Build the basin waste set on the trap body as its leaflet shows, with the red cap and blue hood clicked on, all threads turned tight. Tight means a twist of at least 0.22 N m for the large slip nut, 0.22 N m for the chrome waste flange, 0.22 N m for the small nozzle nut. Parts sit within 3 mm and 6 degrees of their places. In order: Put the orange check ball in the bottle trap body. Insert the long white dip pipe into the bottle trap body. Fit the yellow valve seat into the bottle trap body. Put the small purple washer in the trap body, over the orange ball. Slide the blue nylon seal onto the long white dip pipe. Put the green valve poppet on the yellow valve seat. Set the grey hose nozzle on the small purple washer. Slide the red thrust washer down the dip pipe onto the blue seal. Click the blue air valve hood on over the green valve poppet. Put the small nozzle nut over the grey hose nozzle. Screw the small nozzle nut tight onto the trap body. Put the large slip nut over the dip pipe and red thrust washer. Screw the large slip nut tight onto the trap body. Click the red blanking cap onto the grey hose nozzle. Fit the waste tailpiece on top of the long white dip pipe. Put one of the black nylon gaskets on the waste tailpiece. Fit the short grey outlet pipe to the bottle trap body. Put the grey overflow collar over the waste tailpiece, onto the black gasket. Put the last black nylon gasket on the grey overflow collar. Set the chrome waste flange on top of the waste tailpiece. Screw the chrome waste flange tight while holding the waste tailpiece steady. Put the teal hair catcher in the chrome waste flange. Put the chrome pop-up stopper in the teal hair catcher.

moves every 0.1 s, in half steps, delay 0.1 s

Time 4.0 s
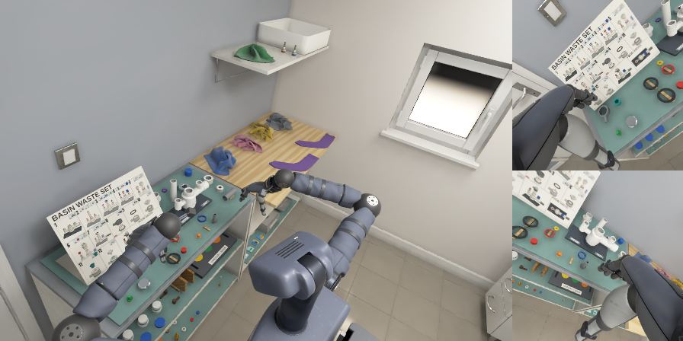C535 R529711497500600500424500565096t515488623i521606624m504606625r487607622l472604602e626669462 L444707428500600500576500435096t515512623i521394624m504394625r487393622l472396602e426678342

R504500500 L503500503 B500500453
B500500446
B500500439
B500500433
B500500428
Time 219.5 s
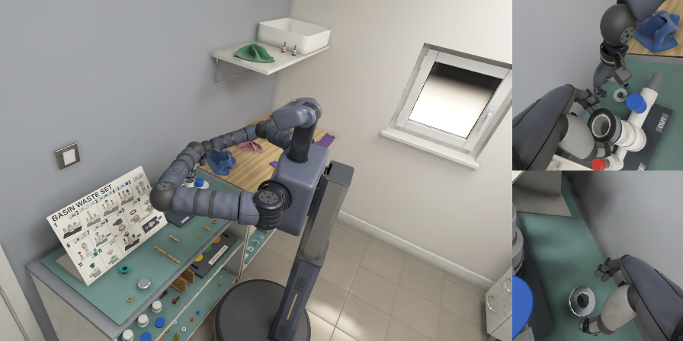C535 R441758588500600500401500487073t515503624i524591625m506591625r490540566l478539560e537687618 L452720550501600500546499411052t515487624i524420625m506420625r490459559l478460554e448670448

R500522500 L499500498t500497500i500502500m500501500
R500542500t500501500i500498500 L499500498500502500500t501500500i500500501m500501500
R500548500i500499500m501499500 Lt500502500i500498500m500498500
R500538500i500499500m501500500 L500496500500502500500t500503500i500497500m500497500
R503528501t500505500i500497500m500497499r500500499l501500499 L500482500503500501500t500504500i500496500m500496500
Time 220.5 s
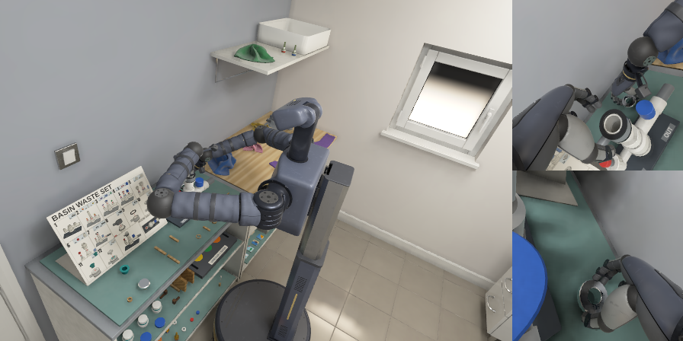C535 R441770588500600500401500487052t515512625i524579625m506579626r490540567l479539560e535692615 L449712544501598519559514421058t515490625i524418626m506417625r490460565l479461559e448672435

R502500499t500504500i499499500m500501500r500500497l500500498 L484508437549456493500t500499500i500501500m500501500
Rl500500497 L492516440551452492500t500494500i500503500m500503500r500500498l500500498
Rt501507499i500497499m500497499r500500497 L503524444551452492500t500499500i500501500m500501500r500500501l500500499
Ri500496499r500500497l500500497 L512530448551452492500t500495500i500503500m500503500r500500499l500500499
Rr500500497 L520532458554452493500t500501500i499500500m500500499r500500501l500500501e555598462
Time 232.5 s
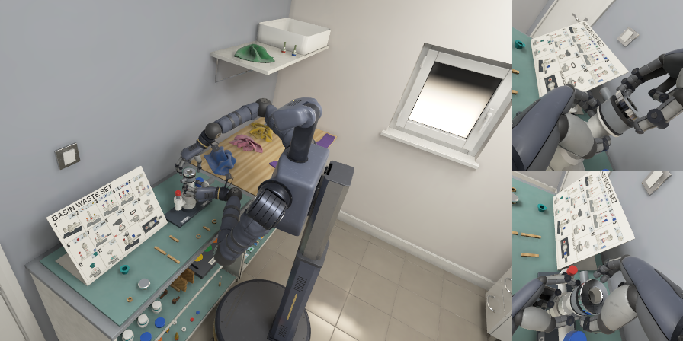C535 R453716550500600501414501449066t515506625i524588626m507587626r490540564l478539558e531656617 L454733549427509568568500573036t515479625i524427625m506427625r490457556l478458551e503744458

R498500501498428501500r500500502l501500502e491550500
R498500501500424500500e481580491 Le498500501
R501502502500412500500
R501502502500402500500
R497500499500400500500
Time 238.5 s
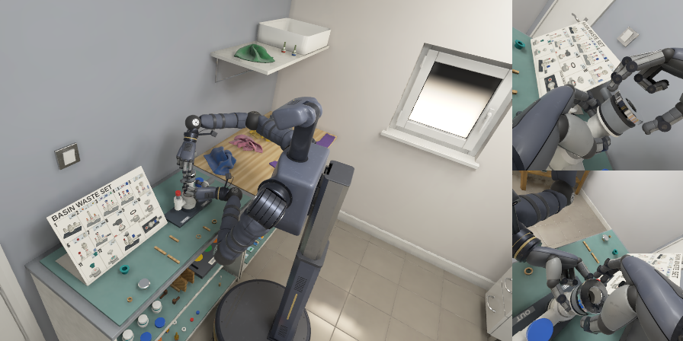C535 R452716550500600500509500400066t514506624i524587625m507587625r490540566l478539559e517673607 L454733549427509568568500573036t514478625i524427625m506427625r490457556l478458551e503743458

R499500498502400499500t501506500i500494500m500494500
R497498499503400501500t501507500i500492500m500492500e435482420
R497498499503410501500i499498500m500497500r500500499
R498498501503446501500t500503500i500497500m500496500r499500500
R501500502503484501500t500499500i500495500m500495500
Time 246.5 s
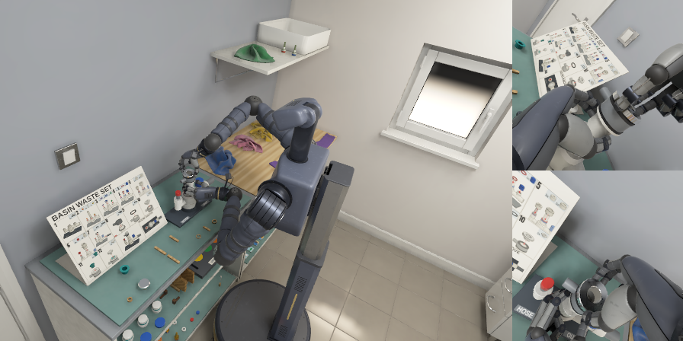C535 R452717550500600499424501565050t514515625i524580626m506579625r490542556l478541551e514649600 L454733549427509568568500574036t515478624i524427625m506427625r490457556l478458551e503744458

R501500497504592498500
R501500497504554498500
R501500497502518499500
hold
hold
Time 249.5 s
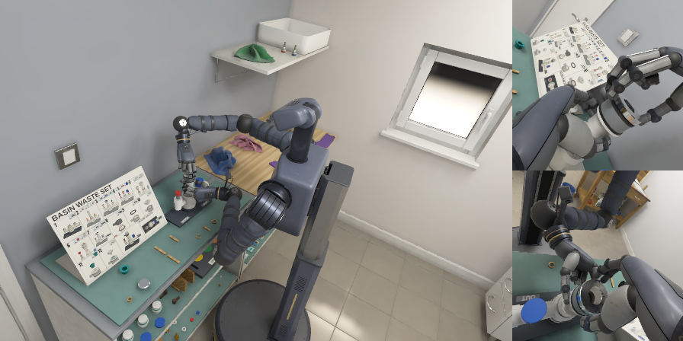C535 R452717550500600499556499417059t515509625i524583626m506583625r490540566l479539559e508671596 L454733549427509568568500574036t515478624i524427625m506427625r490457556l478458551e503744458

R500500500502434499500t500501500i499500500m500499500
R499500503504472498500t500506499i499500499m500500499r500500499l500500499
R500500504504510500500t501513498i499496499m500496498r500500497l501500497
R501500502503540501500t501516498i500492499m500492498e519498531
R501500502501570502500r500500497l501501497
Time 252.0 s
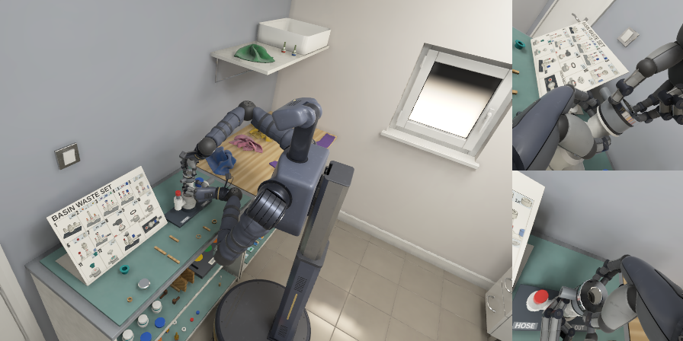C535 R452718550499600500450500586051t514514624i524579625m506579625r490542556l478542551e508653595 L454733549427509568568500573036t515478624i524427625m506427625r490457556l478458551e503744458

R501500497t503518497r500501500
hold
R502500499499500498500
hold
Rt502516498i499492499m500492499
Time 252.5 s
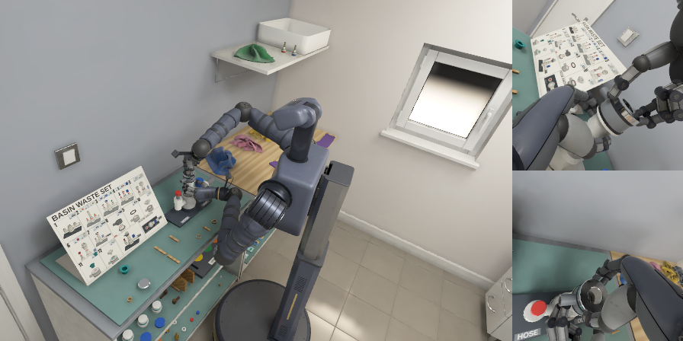C535 R452718550500600500458500591050t515514624i524579625m506579625r490543556l478542551e506654592 L454733549427509568568500573036t515478624i524427625m506427625r490457556l478458551e503744458

R499500498500502500500t501507500i500496500m500496500
Rt500499500i500501500m500501500
R502500499500484500500t500498500i500502500m500501500
R502500499499460498500t500497500i500503500m500503500
R501500502499436498500t500496500i500504500m500503500e534490541
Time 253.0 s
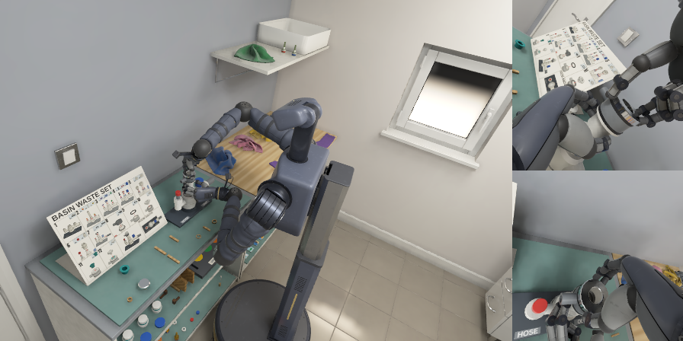C535 R452718549500600500446500584055t515512624i524582625m506582625r490543556l478542551e508653595 L454733549427509568568500573036t515478624i524427625m506427625r490457556l478458551e503744458

R501500502500414500500t500494500i500505500m500506500r500499502l500499501
R503498501498402501500i500504500r500500504l501498506e564496568
R503498503498398501500r500499504l500499504
R502500504498398501500t501499500r500498506l500499503e569506559
R501500502498400501500l500500502e560500545
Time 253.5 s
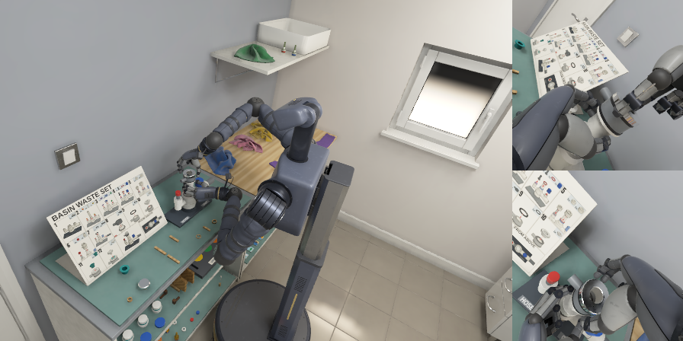C535 R453718550501600500401501511066t515506624i524587625m506588625r490541561l478540555e524653611 L454733549427509568568500573036t514478624i524427625m506427625r490457556l478458551e503743458

R498498501498408501500r500499504
R498498501498420501500l500500502e528498518
R498498501498428501500r500500502l500500502
R499498503498432501500
R498500501498432501500e500556509
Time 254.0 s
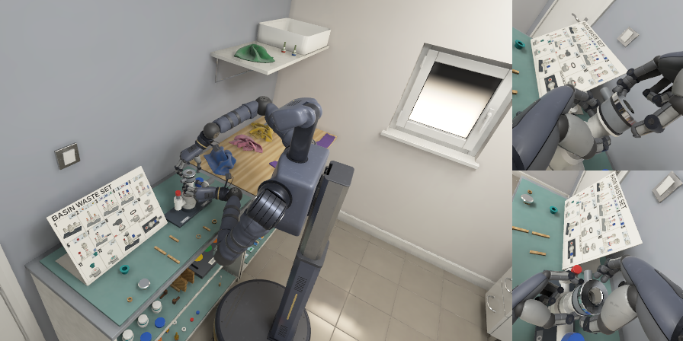C535 R453718550501600500420501440066t515506624i524587625m506588625r490540566l478540558e531654616 L454733549427509568568500573036t514478624i524427625m506427625r490457556l478458551e503744458

R498500501498430501500l501500501e487584501
R499502503500420500500e474582487
R501502502500408500500
R499500498500402500500l500499501
R498500496501400502500t500503500i500497500m500498500
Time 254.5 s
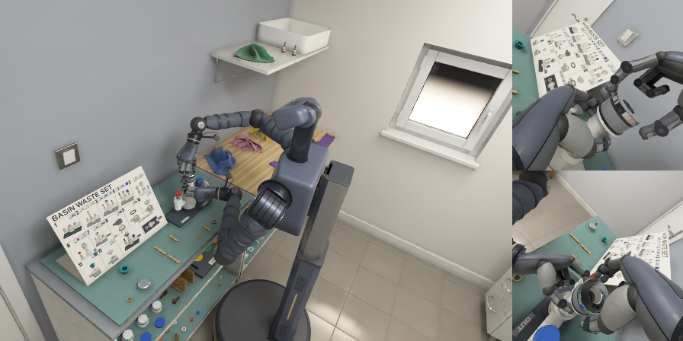C535 R452718550500600500486500401067t515506624i524587625m506588625r490540566l479540559e522671611 L454733549427509568568500573036t515478624i524427625m506427625r490457556l478458551e503744458

R499500498501398502500t500511500i500489500m500489500e428502434
R498500501502400499500t500501500i500499500m500498500
R497498499502430499500t500507500i500497500m500497500r500500499l500500499
R499498498502468499500t500512499i499495500m500496499r500500497l501500497
R501498502503508501500t501519497i499490499m500491498
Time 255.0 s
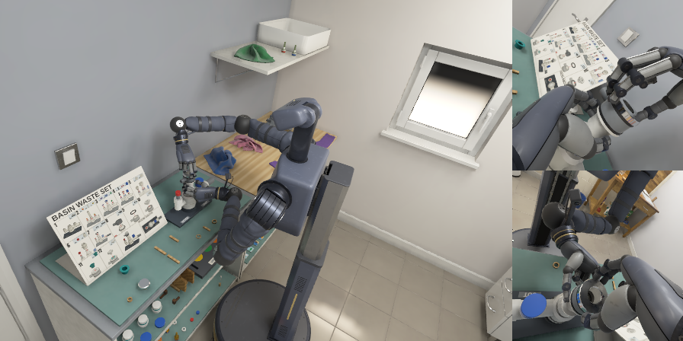C535 R452718550500600499553499415053t515513625i524581625m506581625r490540565l479539559e508672596 L453733549427509568568500574036t515478624i524427625m506427625r490457556l478458551e503744458

R502500504503538501500t501516498i499491499r500500497l501501497
R502500504502560499500t501517498i499489499m500491499r500500497l501500497e544498548
R500500500500574500500m500491499
R502500499500580500500r500500497l500500498
R502500499500582500500r500500497l500500498e562488553
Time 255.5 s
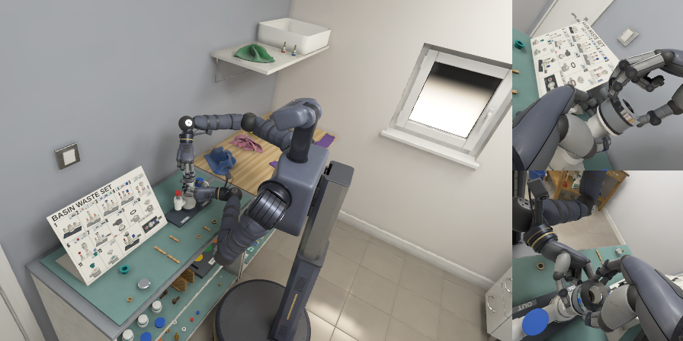C535 R452718550501600500500500400050t515514625i524580625m506580625r491540560l479539555e519672608 L454733549427509568568500573036t515478624i524427625m506427625r490457556l478458551e503744458

R503500501501582502500
R503500501501582502500t502518497i499491499r499501498l500501498
R502500499500582500500
R499500498500578500500
R499500498501554502500r500501499l500501499e515470509
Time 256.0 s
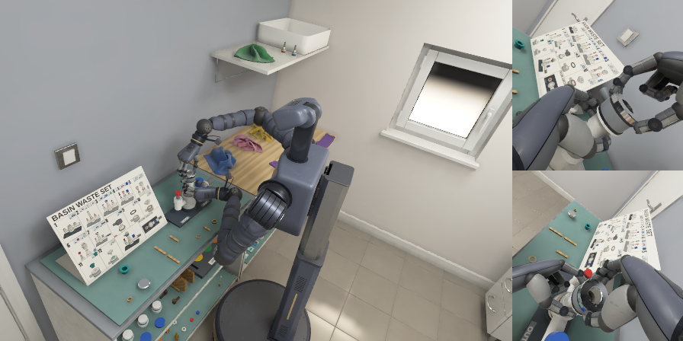C535 R452718550500600500431500428050t515514624i524580625m506580625r490541558l479540552e530665617 L454733549427509568568500573036t515478624i524427625m506427625r490457556l478458551e503744458

hold
R502500499500506500500
R500500500t503518497r500501499l500501499
hold
Rt503519497i499490499r500501499 Lt501482495m500508498
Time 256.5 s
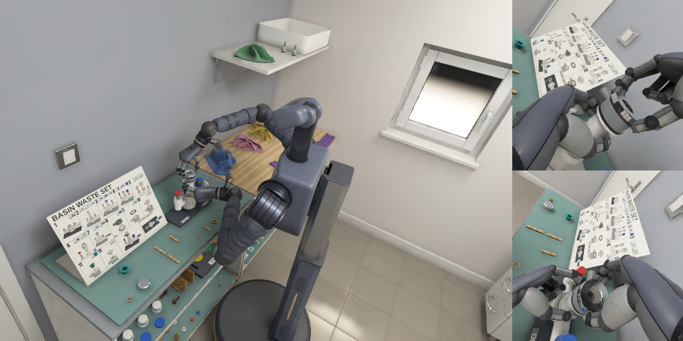C535 R452718550500600500424500435050t515514624i524580625m506580625r490542556l478542551e531663617 L454733549427509568568500573036t515478624i524427625m506427625r490457556l478458551e503743458

Rt504529494i498485498m500487497l500500501 Lt502472491i499515497m500513496
Rt504535491i498482497m499484496 Lt503467488i498518496m500516495
R500500500500502500500t504536490i498480496m499483495
Rl501500500 Li498519495
Lm499517494
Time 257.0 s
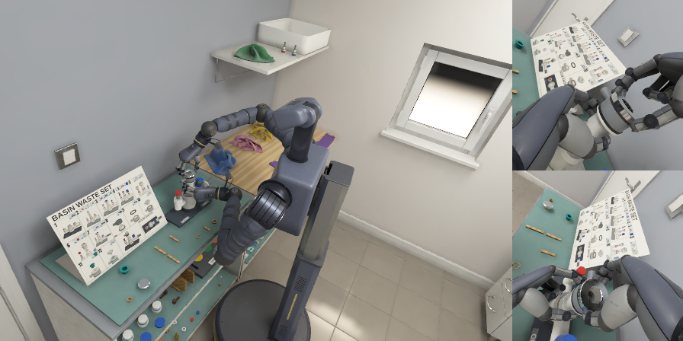C535 R452718550500600500423500436049t516515624i524579625m505579625r490542556l478542551e531663617 L454733549427509568568500573035t515477624i524427626m507427625r490457556l478458551e503743458

hold
hold
R502498499500516500500
R502500499500538500500
R502500499500550500500e499480498
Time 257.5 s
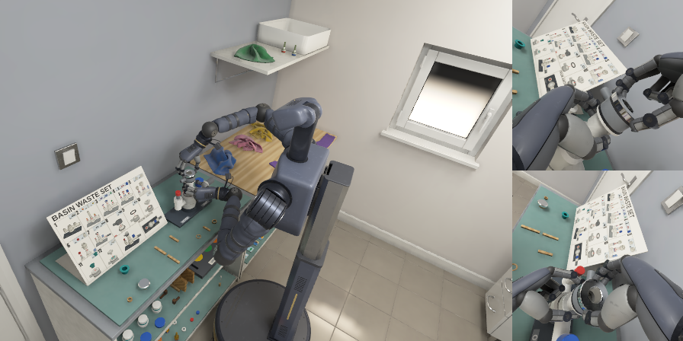C535 R452718550500600500415500447049t516515625i524579625m505579625r490542556l478542551e531662617 L454733549427509568568500573035t515477624i524427626m506427625r490457556l478458551e503743458

R502500499500550500500
R499500498500550500500
R499500498502552499500
R500498500500542500500
R500498500500528500500
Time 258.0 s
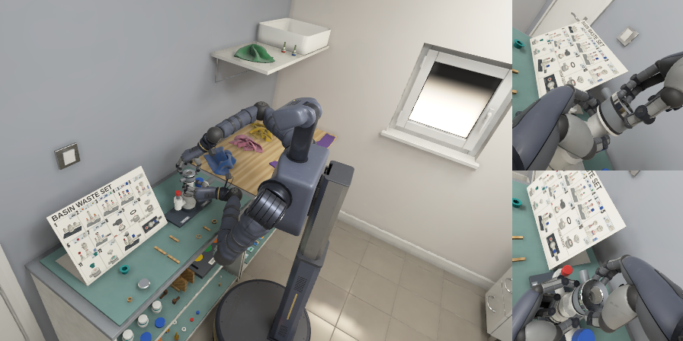C535 R452718550499600500401499488049t511515624i524578625m506580625r490542556l478542551e528660615 L454733549427509568568500573035t514477624i524427626m506426625r490457556l478458551e503743458

R500500500499520498500e490494493
R500500500500496500500t510536490i497482497m500482496 L500500500500500500500
hold
R501500502500498500500t511536490
hold
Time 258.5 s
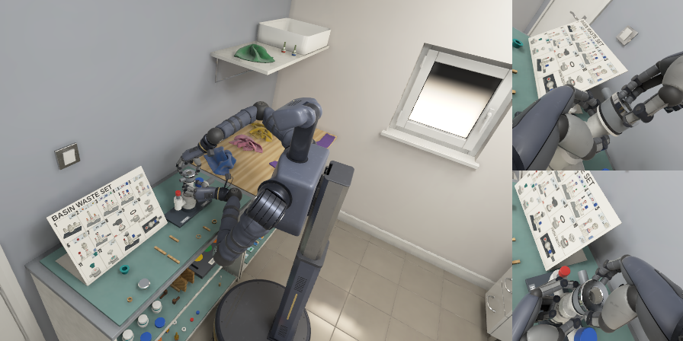C535 R452718550499600500401499489049t513515624i524578625m507580625r490542556l478542551e528660615 L454733549428509569569500572035t514476623i524427626m506426625r490457556l478458551e502744457

hold
R500500500500518500500 Lt505469489m499518493
R500500500500532500500t509535490
R499500498500524500500
Rt510534491i497483497
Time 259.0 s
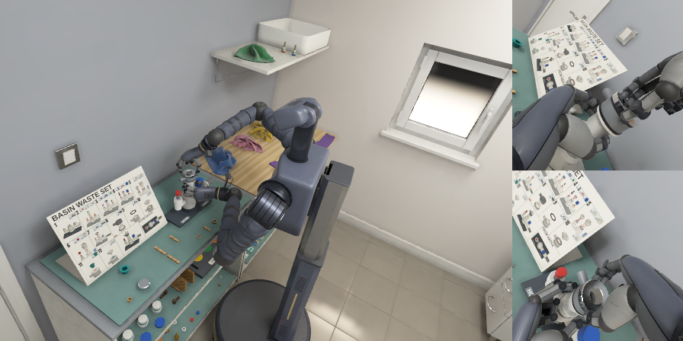C535 R452718550499600500400499503049t513515624i524578625m507580625r490542556l478542551e526660614 L454733549428509569569500572035t514476624i524427626m506426625r490457556l478458551e502744457

hold
R501500502500504500500
hold
Rt510533491m498483495
R500500500502506499500
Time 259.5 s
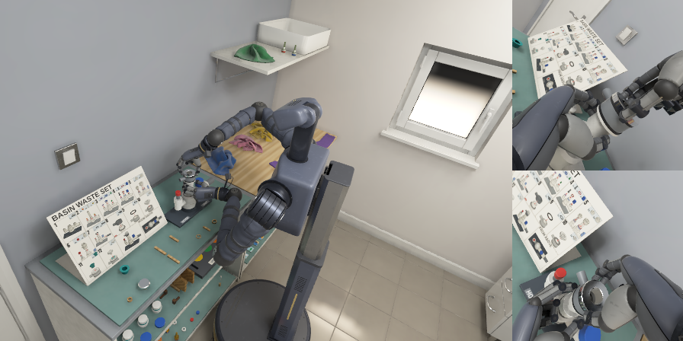C535 R452718550499600499400499504049t514515624i524578625m507580625r490542556l478542551e526660614 L454733549428509569569500572035t514477624i524427626m506426625r490457556l478458551e502743457

R500500500500520500500
R500500500500532500500
R500500500500524500500t511534491
Lt506468489
hold
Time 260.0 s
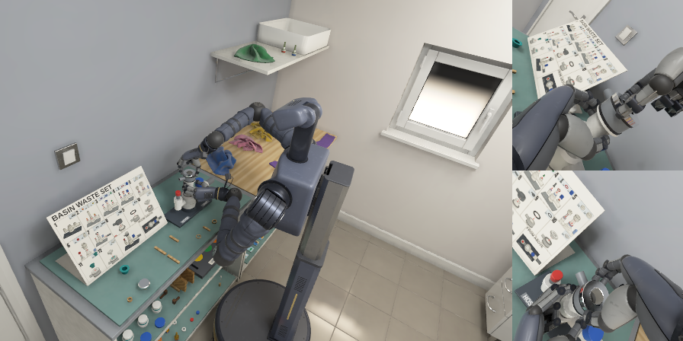C535 R452718549499600500402499518049t515515625i524578625m506580625r490542556l478542551e524660612 L454733549429509569570500572035t514477624i524427626m506426625r490457556l478458551e502743457

hold
Lt503483496i499510498m500510497
Lt499500500i500501500m500501500
Lt500502500i500499500m500499500
Lt500502500i500497500m500497500
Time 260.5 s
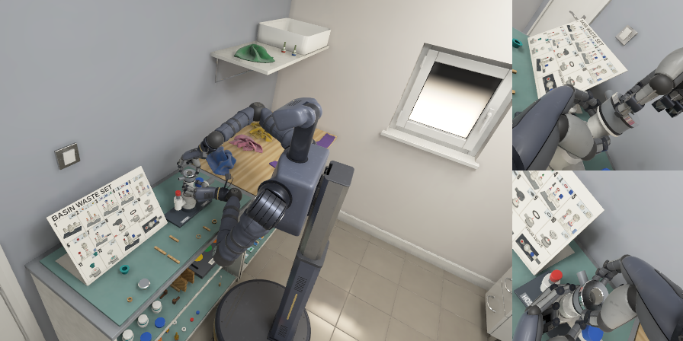C535 R452718550499600500402499519048t523515625i523578625m505578625r490542556l478542551e524660612 L454733549428509569569500572039t514479624i524426626m506425626r490457556l478458551e502744457

Rt499534491m501486497 Lt500502500i500496500m500496500
Lt500508500i500493500m500493500r500501502l500501501
Rt494534491 Lt501507500i499496499m500496499r500501504l500500503
Lm500499499l500501503
Rt495533491i499483497 Lr500501506l501502506
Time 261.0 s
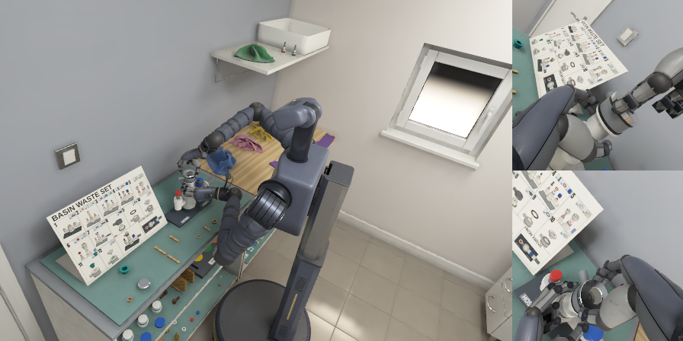C535 R452718550499600500402499520048t522515625i523578625m505578625r490542556l478542551e523660612 L454733549427509568569500573052t514486624i524420625m506419625r490458559l478459553e503744458

hold
Rt497532492m501485496 L506498495r500501505l500500503
L518498485t500500501r500500502l500500502
L529496471r500500502
Rt498531492i499484497 L541494459
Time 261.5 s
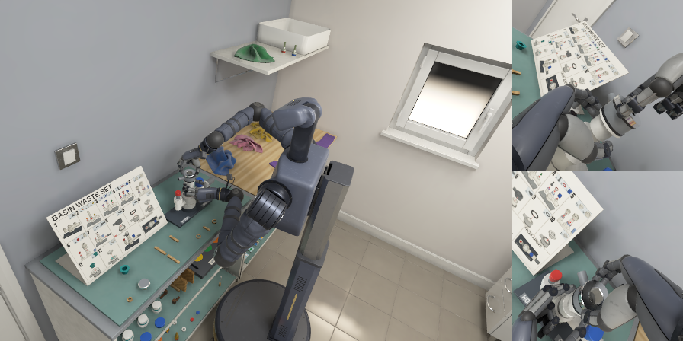C535 R452718550499600500402499520048t518515625i523578625m506579626r490542556l478542551e523660612 L457732546428509568569500573053t515487624i524420625m506420625r490459565l478460559e504745455

L547494454
L549496453e516508462
L537496465
L517498484
L503500497
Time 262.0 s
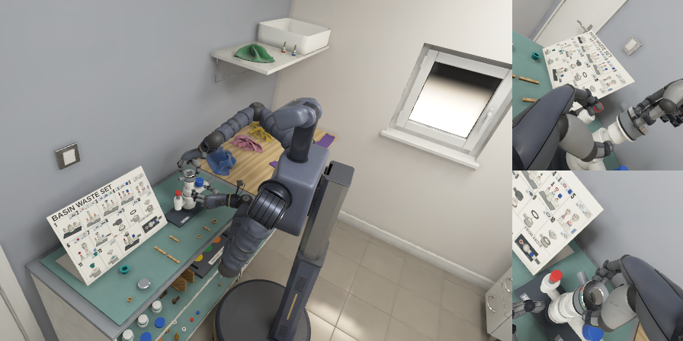C535 R453718550499600500402499520049t515515625i524578625m506580626r490542556l478542551e523660612 L467731536428509568569500573052t515487625i524420625m506420625r490459566l478461559e508747447

hold
hold
hold
R500500500500478500500
R500500500500458500500
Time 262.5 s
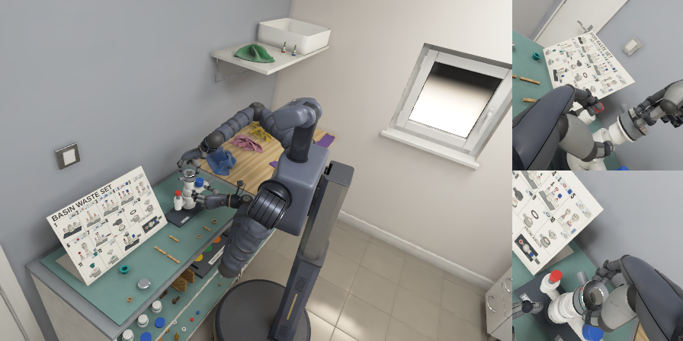C535 R452718549499600500401499513049t515515625i524578625m506580626r490542556l478542551e524660612 L467731536427509568569500573052t515487625i524420625m506420625r490459566l478461559e508747447

R501500502500454500500
R501500502500460500500
R500500500500472500500
R500500500500482500500e509492505
hold
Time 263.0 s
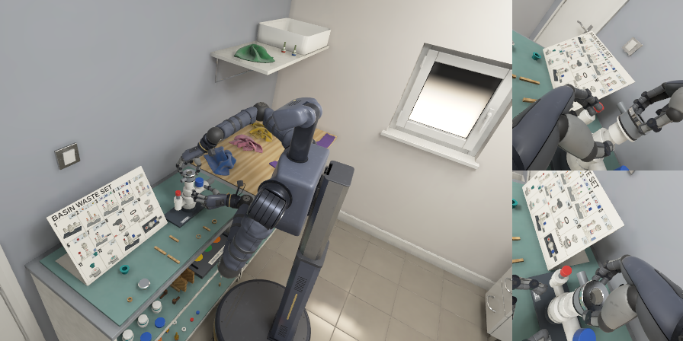C535 R452718550499600500402499482049t515515625i524578625m506580626r490542556l478542551e529660616 L467731536427509568569500573052t515487625i524420625m506420625r490459566l478461559e508747447

hold
hold
Lt500501500i500499501
Lt500506501i498493502m499510497
Lt500515500i495484501m499529479
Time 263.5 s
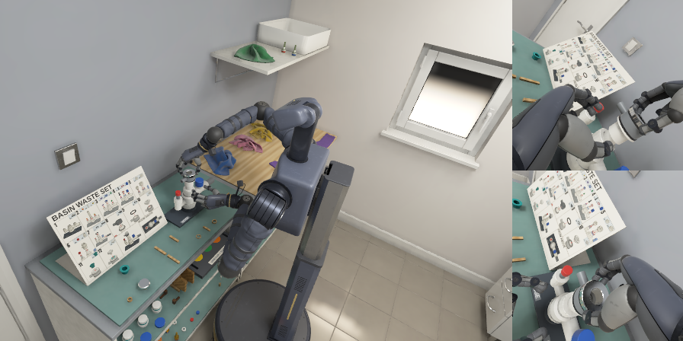C535 R452718550499600500402499481049t515515625i524578625m506580626r490542556l478542551e529660616 L467731536427509568569500573054t515489625i523417626m506422624r490459566l478461559e508747447

Lt500521499i494479499m499534460
Lt501519498i494483497m500523457
Li498491498m501507473
Li498497499m501503491
Lm500500496
